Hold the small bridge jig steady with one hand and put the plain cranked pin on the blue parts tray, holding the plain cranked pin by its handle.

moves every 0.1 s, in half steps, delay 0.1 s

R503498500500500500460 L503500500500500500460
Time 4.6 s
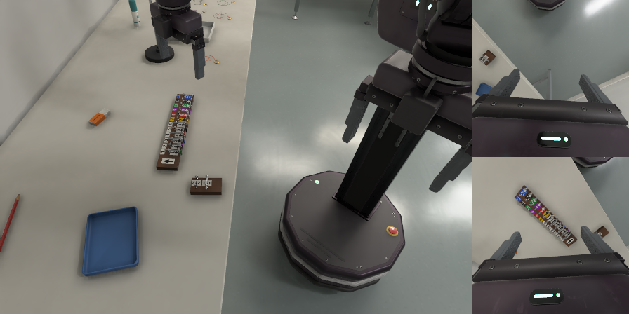C549 R474604405500600500574500433110e514501462 L556580315500600500574500433110e631499318

R510502497493496501500 L494510508500502503460
R521510488480492501500 L480526519499508508460
R530516480469488500500 L469540531498514517500
R537520472463486499500 L458550540498520525461
R538522461457486502500 L453556541497522528500
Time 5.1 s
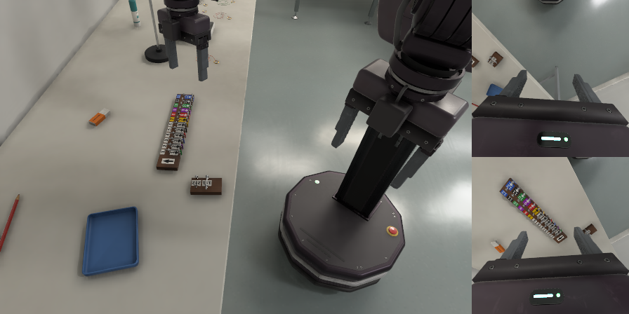C549 R478607401501599483579489440078e514506472 L550587320491600499568506427078e630502315

R533522449453486503500 L452556539496524529500e493532482
R528520443451484504500 L451556541494524531500e487530487
R521516441451482507500 L451556541493522529500
R517512439456484510500 L452556539492522528500
R517512439460484512500 L452554539490522529500
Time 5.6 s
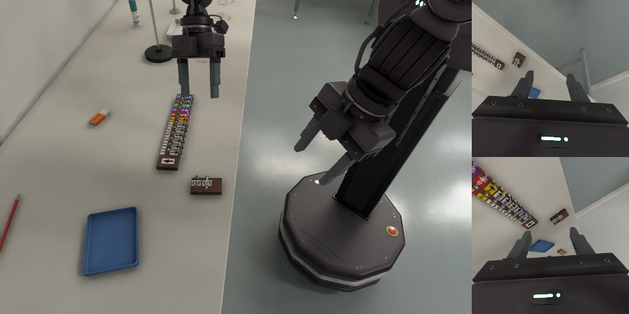C549 R485613386503581442588470462070e514529491 L535603332465594499547517414060e628511311

R511512450472486513500e499604511 L457548536492520528500
R506512464488490510500e503632503 L467538530492516522500e486524496
R510508468495490509500 L472532526491514518500e479534497
R511510470502488512500 L470532527490512519500e478552492
R509518467515488511500 L469538528489514522500e476554496
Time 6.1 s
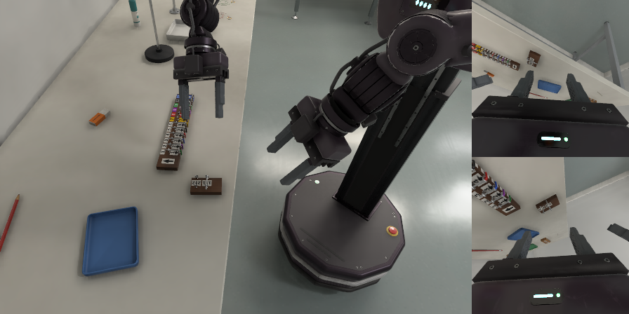C549 R487617374504571429594474479070e514555492 L524615341446584499529517406060e621521309

R511520460525488511500 L463542531488516523500e471544506
R510524458534486513500 L458548534486516524500e462546513
R511530460543484514500 L457552536484516528500e460548517
R510530465543484511500e464508371 L459550529484516528500e463552518
R508532475542486510500e467478387 L466546518483514524500e475562510
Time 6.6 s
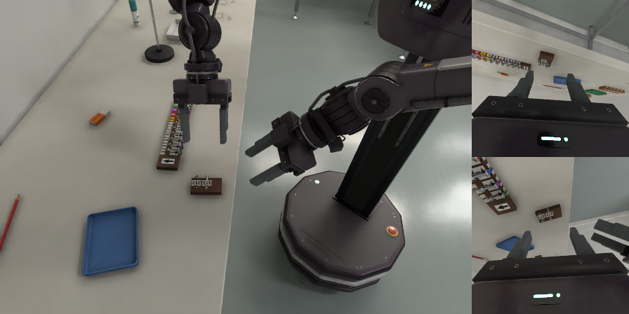C549 R490624362503588453599490488070e507575468 L512628350428569499511509401060e613534311

R506532485540488508500e470452400 L473540512487512521500e487568506
R505534496539488507500e475434409 L479534507490508516500e494562502
R502532506536488506500e481430417 L487524500493506511500e501548504
R502526512534488506500e490436422 Le501528502
R499516511527490504500e498448432 L502502499498500501500
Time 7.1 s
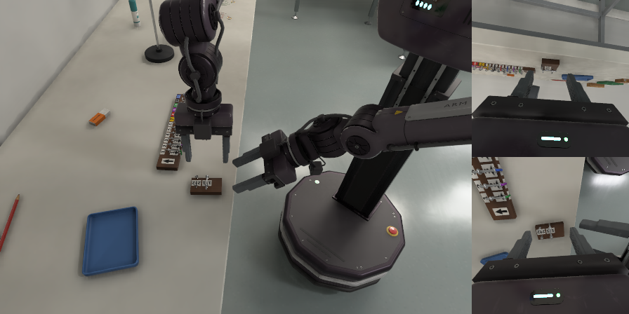C549 R490634360501599489600499498070e500562442 L505638352418558499502500400060e609550313

R501506507514494501500e501470457
hold
R503500503 L503498503
hold
hold
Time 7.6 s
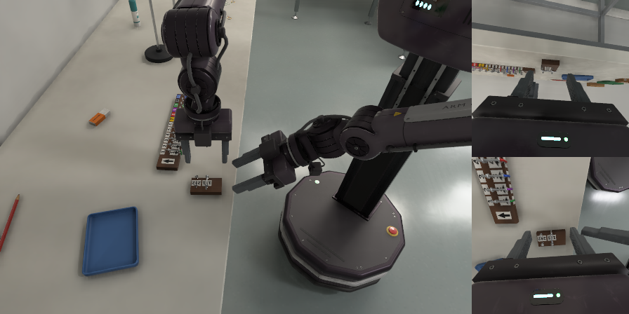C549 R489636362500600498600500502070e499554434 L505638352418558498502500400060e609551313

hold
R506496498 L506496498
R507496499
hold
L503498500
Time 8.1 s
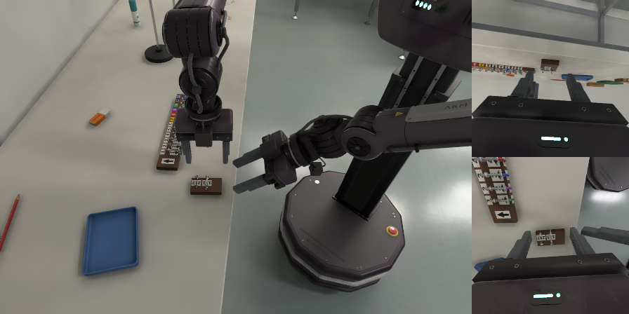C549 R490636361500600498600500502070e499554434 L506638352418558498502500400060e610550313

R503498500
hold
R504500499501500502460 L496506501
R504504499501500502460 L483518501e496536508
R502506499500500500460e501496489 L473524502500500503500e493548514
R500508497e501492489 L469528500
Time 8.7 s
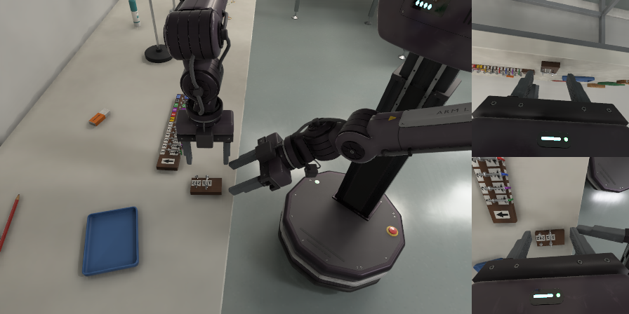C549 R490637361500600498600500502069e500554433 L503641352418558498502500400060e609554313

R500506497500500500460e501492486 L470522501
R503506500501502502465e502494490 L480516501
R504504499e502496490 L490508500500502500471
R504504499500500500500e501492486
R503508500e501496486
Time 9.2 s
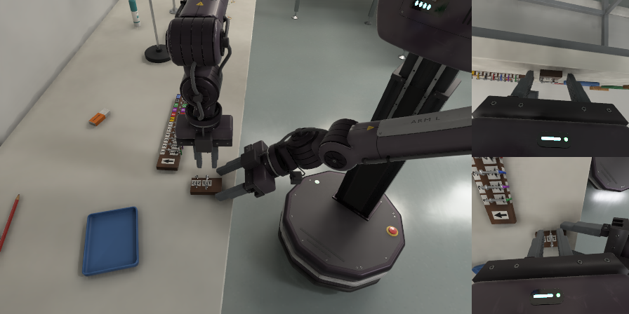C549 R490639360500600499600500501015e500552432 L496646352418557499501500400060e606560318

R502516499e503502487 L503498500
R503524500e503502487
R503526500e504510492
R501522502e504514492
R501518502 L503498500500500500491
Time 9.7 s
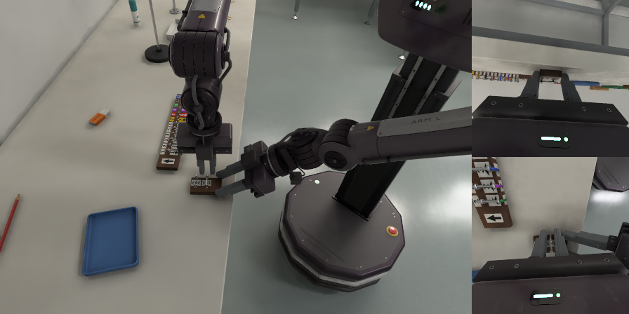C549 R490645360500600499600500502013e500552430 L496646352418557499501500400039e605560318

R504512502
hold
hold
hold
hold
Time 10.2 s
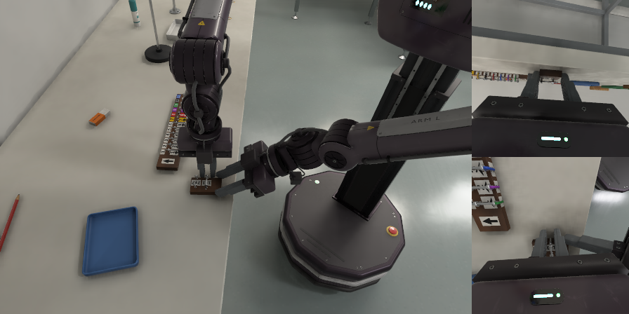C549 R490647360500600499600500502013e500554430 L496646352418557499501500400039e605560318

hold
R501498502
L501498502
hold
hold
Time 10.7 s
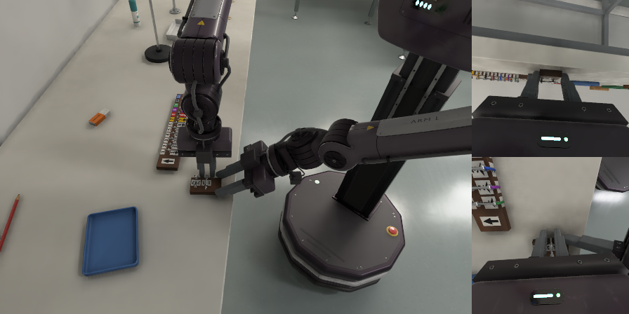C549 R490647360500600499600500502013e500554430 L496646352418557499501500400039e605560318

hold
R502496496
R502496493500500500496
R503498495
R503498497500500500496
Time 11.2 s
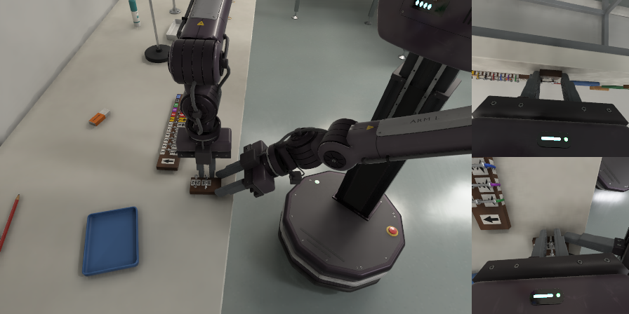C549 R489647359500600499600500501013e500554429 L496646352418557499501500400039e605560318

R504498499 L504498502
R504498499500500500497
hold
hold
hold
R504498507498500501497
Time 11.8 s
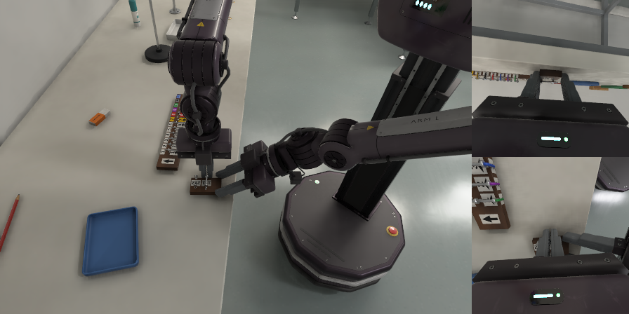C549 R489647359500600499600500501003e501554429 L496646352418557499502500400039e605560318

R503498516
R502498524
R503498532500500500504
R502498534
R502498534
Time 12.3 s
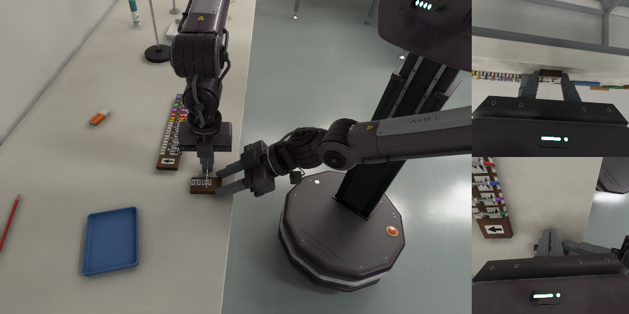C549 R489647365500600498600500501002e499554434 L496646352418557499501500400039e605560318

R503498532
R502494524
R501476514
R497456503500498500500e497474500
R481452480498486507500e498462478
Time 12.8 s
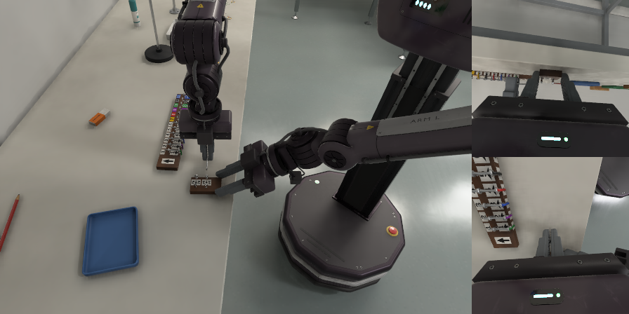C549 R489644371500600498600500502002e498553442 L496646352418557499501500400039e605560318

R459460456496474514500e502468462
R442476436494462521500e507484452
R433490425493454526500e510492446 Le500504503
R429496424494452531500e511502444 Le500506503
R429496424495452532500
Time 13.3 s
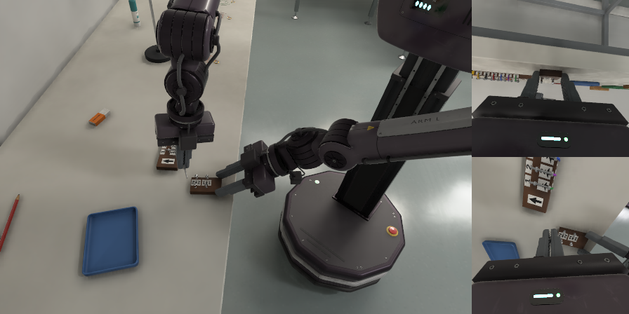C549 R474637356485598491593518533002e499546433 L496646352418557499501500400039e606560318

R432498424498452533500
R432496424501454536500
R431498422502454537500
R432500424504454536500
R438506432508456538500
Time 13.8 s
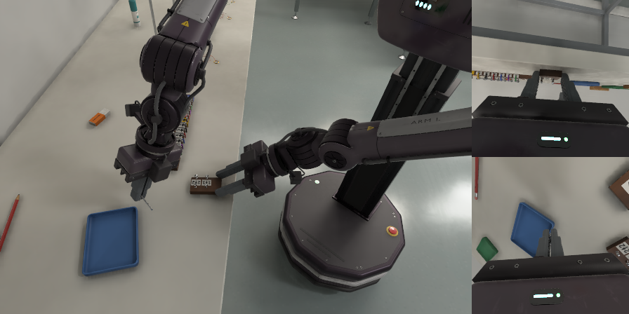C549 R454637334462590479559541569002e504547416 L496646352418557499501500400039e606561318

R445510439508460538500
R459508453508466532500
R475504469508476525500
R491502486504488515500
hold
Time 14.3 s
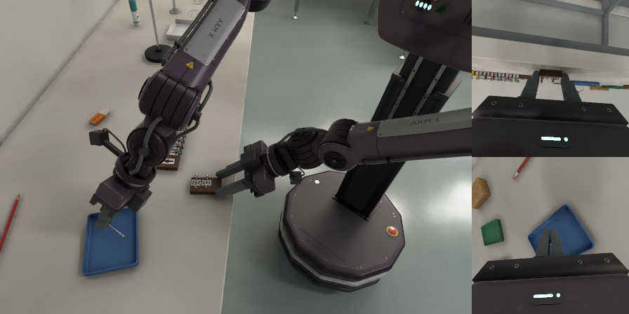C549 R441639321446579472523546586002e513554402 L496646352418557499501500400039e606561318

hold
hold
hold
hold
R507498505
hold
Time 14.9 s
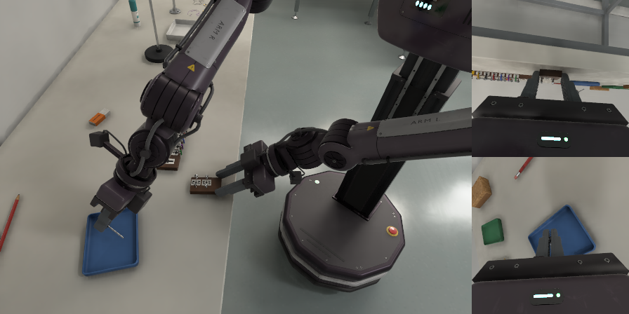C549 R441639321445579472522546586002e514554401 L496646352418557499501500400039e606561318

R505498506
hold
hold
hold
R504508502500498500500
R504518502
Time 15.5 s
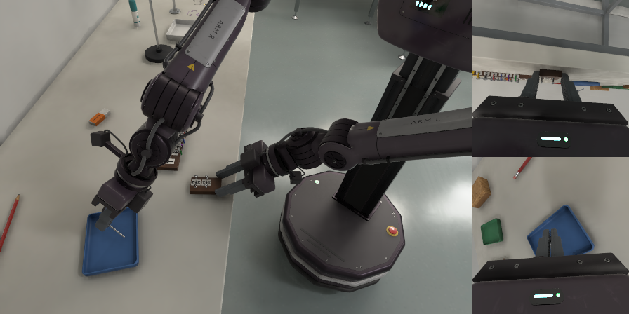C549 R442639321445579472522546586002e513554402 L496646352418557499501500400039e606561318

R505520503498500501500
R505514503498500501513
hold
R504498502
hold
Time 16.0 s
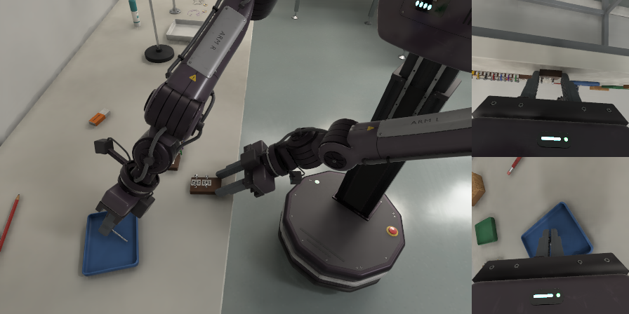C549 R442644321445578471521547586002e514557401 L496646352418557499501500400039e606561318

hold
hold
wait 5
R504494505
hold
R505496503
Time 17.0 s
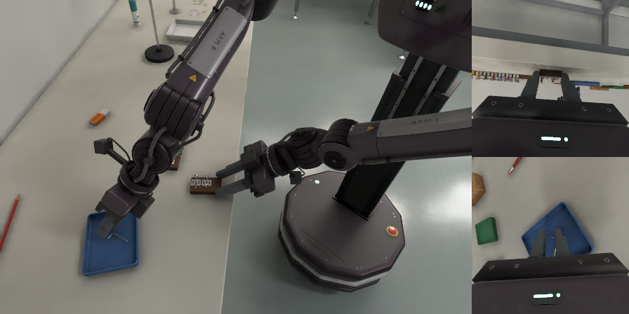C549 R442644321445578471521547586015e515557401 L496646352418557499501500400039e606561318

hold
R505496503 L503498500500500500523
R505486503
R505472503
R504460505
R508452506500500500535
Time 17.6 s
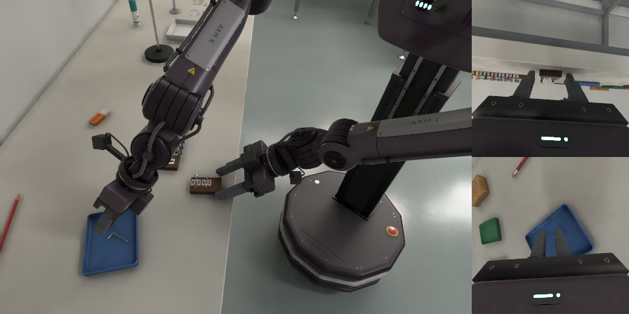C549 R442640321445578471521547586015e513555402 L496646352418557499501500400062e606561318

R512444511
R516442516 L506496501
R520446518 L521484501
R518452516e491466518 L538468499e521476475
R515462511 L556448498e529456466
